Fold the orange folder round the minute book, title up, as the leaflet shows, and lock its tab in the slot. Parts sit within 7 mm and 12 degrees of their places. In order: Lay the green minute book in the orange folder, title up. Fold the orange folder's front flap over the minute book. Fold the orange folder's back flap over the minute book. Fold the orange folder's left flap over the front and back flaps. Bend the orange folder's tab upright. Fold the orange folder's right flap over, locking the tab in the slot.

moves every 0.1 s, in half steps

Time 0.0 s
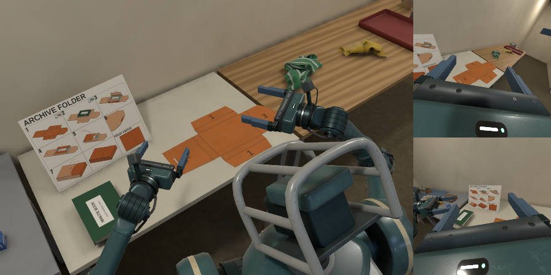C545 R529657440410507544543490590110e626709431 L472678424526508596597498474110e428730330

hold
B500499501
B502497503
B504493506
B506490509
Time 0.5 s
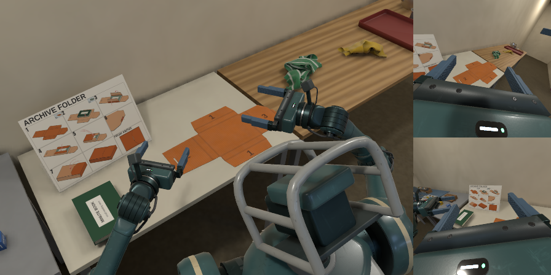C545 R529657441410508543542490590110e626709433 L472678424525508596597498475110e429730330

B507486512
B509483515
B511480518
B513478520
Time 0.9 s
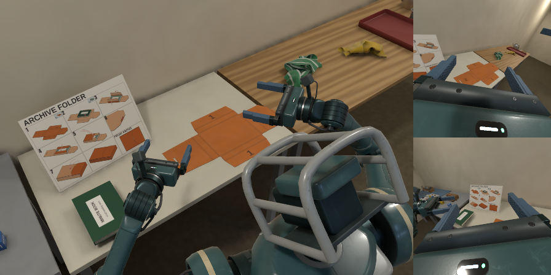C545 R530657446408507539538490592110e627709442 L473678427521508597598498479110e435730331

B515475522
B516472525
B517470527
B518468529
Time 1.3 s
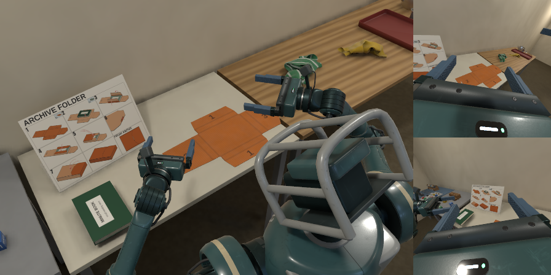C545 R530657454406507532532490594110e627709457 L475678431514508599599498486110e443730332

B520466531
B521464532
B521463533
B521463534
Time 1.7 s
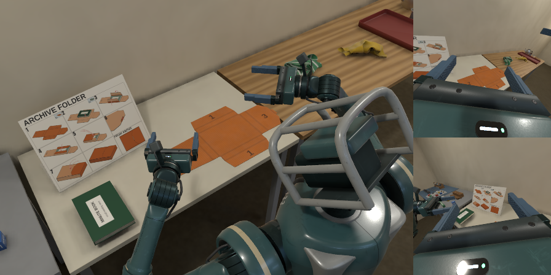C545 R530657465403508523522490597110e626709477 L477678437505508600600498495110e455730335

B522462535
B523461535
B523461535
B523461536
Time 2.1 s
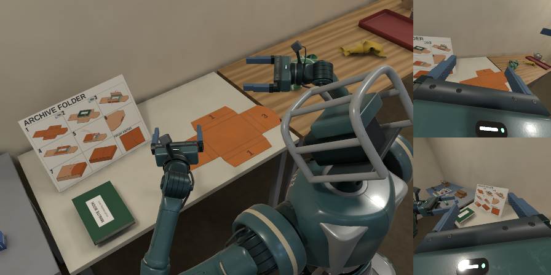C545 R528657477401507513512490599110e623709499 L479678443494508600600498506110e467730340

B523461536
B522462534
B521463533
B521464532
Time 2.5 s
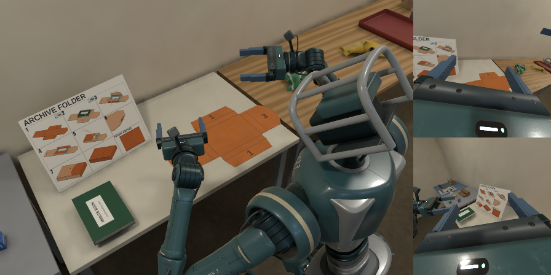C545 R525657488400507503502490599110e617709519 L480678449484508598599498516110e479730345

B520466531
B519468530
B518469528
B516472525
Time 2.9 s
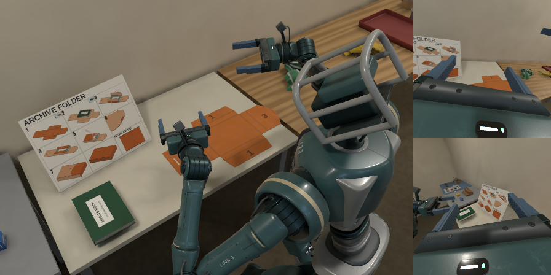C545 R522657497400508494493490599110e610709537 L480678454475508597597498525110e488730351

B514474523
B513477521
B512480519
B510483515
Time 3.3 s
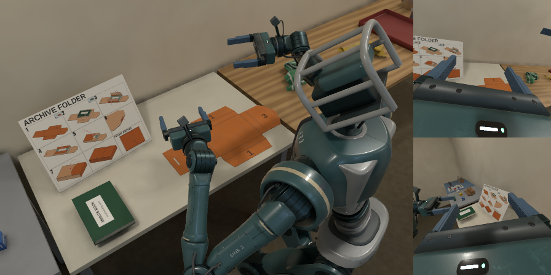C545 R519657503401507488487490599110e604709549 L480678458470508595595498531110e494730356

B508486513
B506489510
B504492507
hold
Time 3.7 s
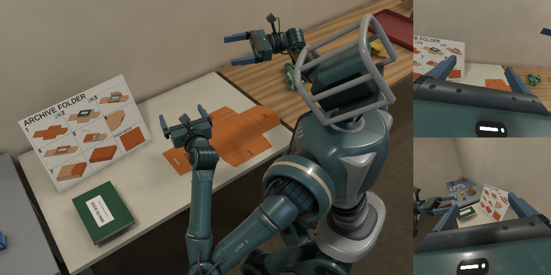C545 R517657507402508484484490598110e601709555 L479678460466508594594498534110e497730358

hold
hold
hold
hold
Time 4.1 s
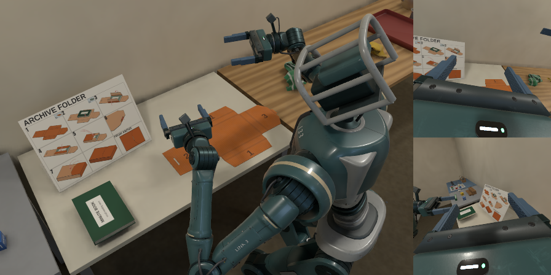C545 R517657507402508484484490598110e601709555 L479678460466508594594498534110e498730358

L485518481503496487480
L465538457509492471500
L446560433514488457500
L435572421518484446500
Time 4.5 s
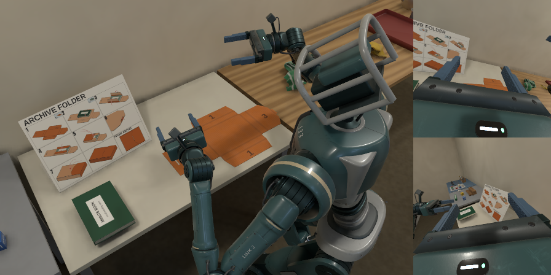C545 R517657507402507484483490598110e601709555 L473686452463509593590478538090e507737352

L429578414519482442500
L429580412521482441500
L428582411523482443500
L429580412523482443500e559536506
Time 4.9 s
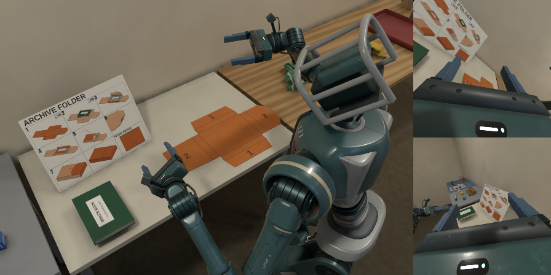C545 R517657507402507484483490598110e601709555 L458702434456511589567438541090e525747349

L427580413523480443500
L429580414523480445500
L429580412525480444500
L429580412528480446500
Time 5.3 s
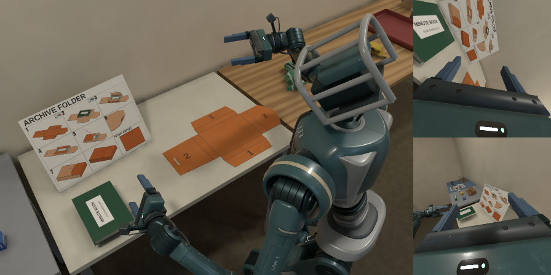C545 R517657507402507484483490598110e601709555 L443719415450515585529410533090e532752350

L435578419527480450500
L441580426524482455500
L455578443518486465500
L470574462511490477500
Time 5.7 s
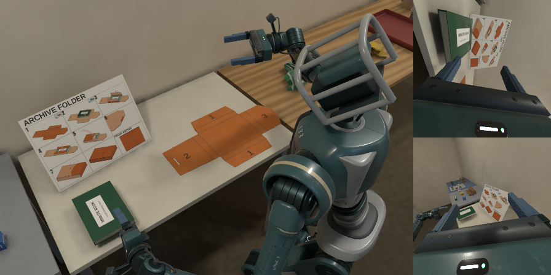C545 R517657507402508484484490598110e601709555 L432734401445516582498402518090e533752351

L485562481505494488500e504512517
L495544495
L500526500
L500512500
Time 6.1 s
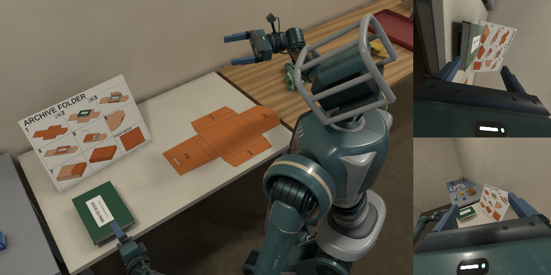C545 R517657507402508484484490598110e601709555 L429746397444517581490401514090e533754354

hold
hold
hold
L496514509
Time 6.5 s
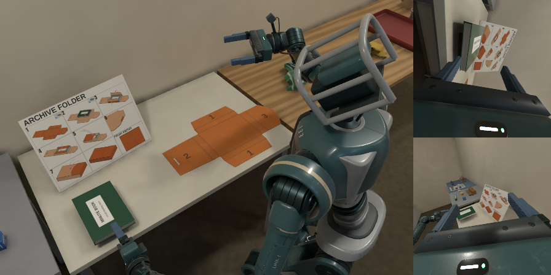C545 R517657507402507484484490598110e601709555 L429747397444517581490401514090e534755354

L490530519
L482542529
L476542537
L473532540
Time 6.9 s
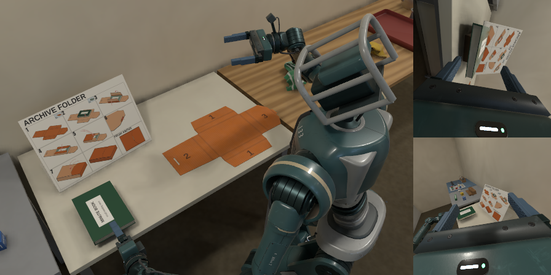C545 R517657507402508484484490598110e601709555 L425755404444517581490401514090e531756358

L473516542
L473506542
L473502540
L477500532
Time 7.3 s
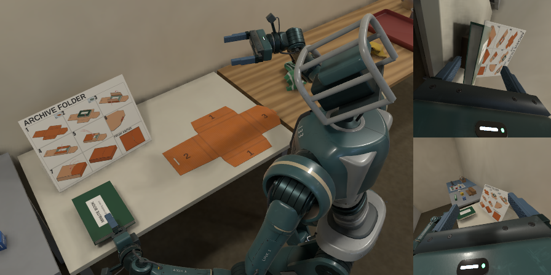C545 R517657507402508484484490598110e601709555 L419756412444517581490401514090e525756363

L483500525
L491500513
Le496502509
hold
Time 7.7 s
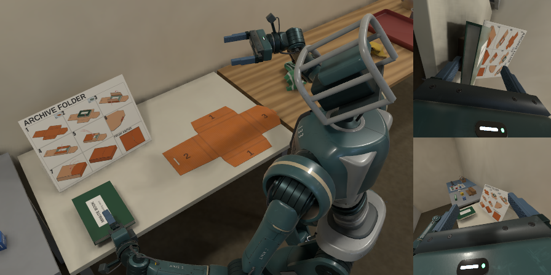C545 R517657507402507484484490598110e601709555 L417756415444517581490401514090e523756366

hold
L500500500498500500460
L500500500498500500460
L500500500500500500460
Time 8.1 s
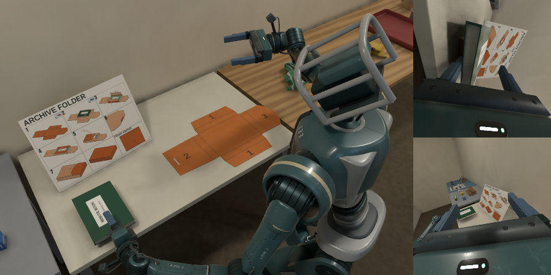C545 R517657507402507484484490598110e601709555 L417756415444518581490402515075e523756366

L500500500500500500460
L500498500500500500460
L500498500500500500460
L500500500500500500460
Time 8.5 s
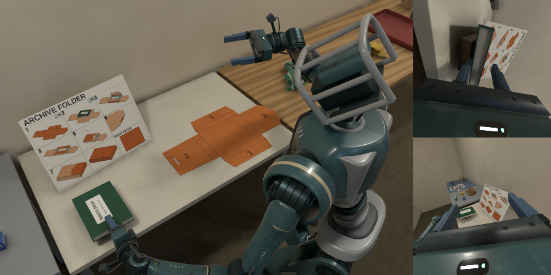C545 R517657507402507484484490598110e601709555 L417756415444518581490402515043e523756366

L500500500500500500460
L500500502500500500466
hold
hold
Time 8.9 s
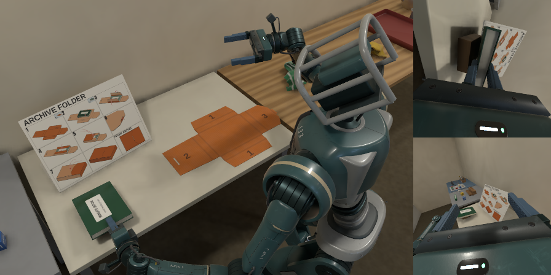C545 R517657507402507484484490598110e601709555 L417756415444517581490401514022e523756366

L500502500
hold
hold
hold
L500486500
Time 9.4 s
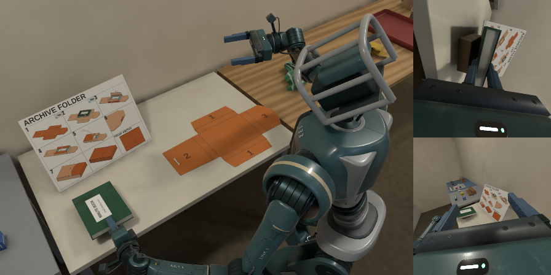C545 R517657507402507484484490598110e601709555 L417756415444517581490401514022e523756366

L502468501
L508442508500504500500
L520430524503510503500
L544446555503522503500
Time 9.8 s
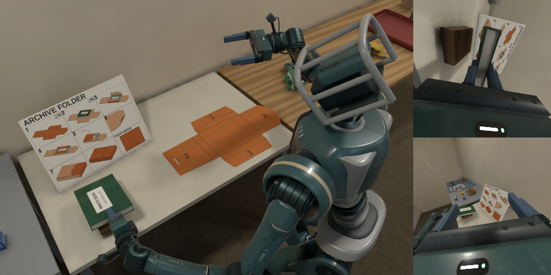C545 R517657507402508484484490598110e601709555 L420746418448520583490402517022e522754362

L570474584502534500500e498504509
L584490597500540500500e498506517
L584494597500540500500e495506522
L586494598500542500500e492504525
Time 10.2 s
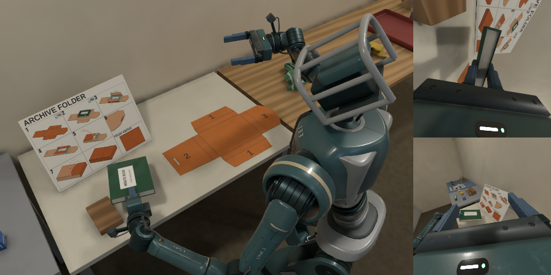C545 R517657507402508484484490598110e601709555 L437744439474522594494402521022e521754364

L586496598500542500500e486504528
L584496597498540500500e483502533
L584496597500538500500e481502540
L581496595500538500500e480500546
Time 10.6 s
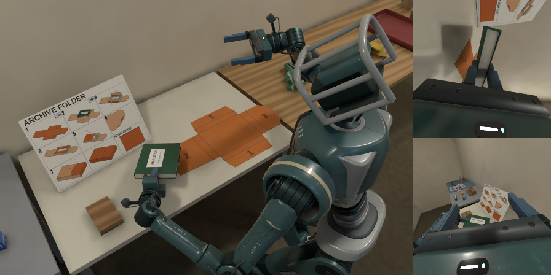C545 R517657507402508484484490598110e601709555 L455744460504525597501403525022e517754371

L581496593500540500500e478500553
L581496593498540500500e478498559
L583496595498538500500
L581496593500536500500
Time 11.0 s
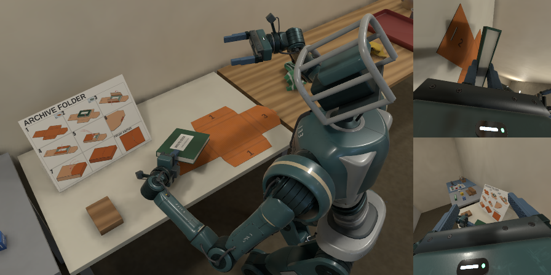C545 R517657507402508484484490598110e601709555 L472744480531529591510404527022e511753383

L580496591500538500500
L578496590500538502500
L578496592500538502500e490482591
L578498590500536500500e495478598
